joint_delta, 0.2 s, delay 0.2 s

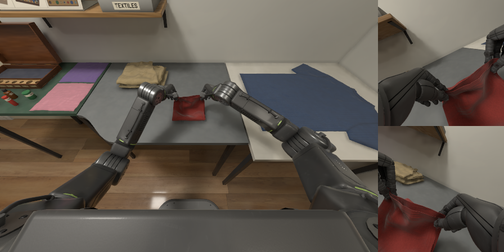R joints 54 33 -60 98 29 -58 65, 619 -66 85, 20 34 -92, 98 0 22, 0, tips 13 34 105, 17 45 106, 4 43 106, -11 39 102, -24 40 92. L joints 33 13 -26 99 19 -70 36, 618 68 85, 21 -34 -92, -98 0 -22, 0, tips 14 -35 106, 21 -43 106, 2 -39 106, -11 -39 102, -23 -40 91. Torso joints 608. Base. Head 0 54. Camera 127 0 528, 58 0 -82, 0 -100 0

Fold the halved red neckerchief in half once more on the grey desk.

R539441485337606529413500t502525489i499484493m500492497l500500500 L581494461336567525495500t501476490i495513495m502507496r500499500l500500500 B500500500
